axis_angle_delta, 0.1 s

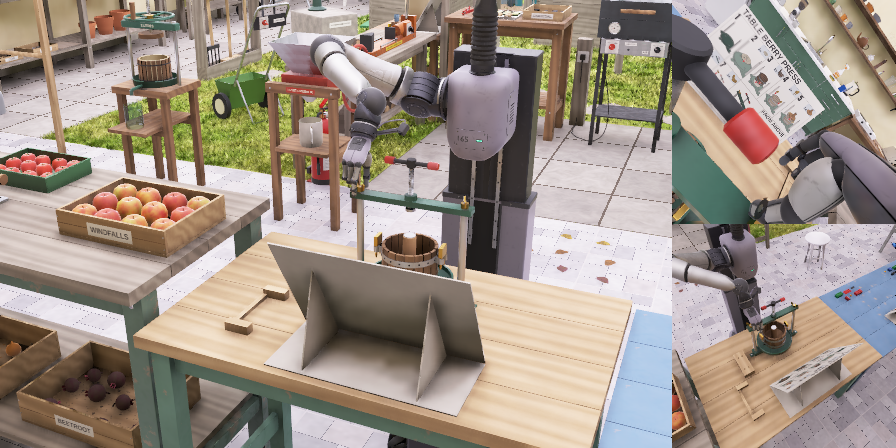R 495 -154 275, 0 0 -100, 100 -1 0, 33, tips 15 6 104, 13 67 105, 5 37 62, -9 34 55. Base. Camera 2060 545 938, -82 -40 -40, -43 90 -2

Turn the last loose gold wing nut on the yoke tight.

position: 0.6 -2.5 -0.1; rotation: 0.34 -0.87 -0.36 0.2; gripper: 2.6; thumb: 0.0 0.8 0.0; index: 0.0 0.0 0.0; middle: 0.0 0.0 0.0; ring: 0.0 0.0 0.0
base: 0.0 0.0 0.0
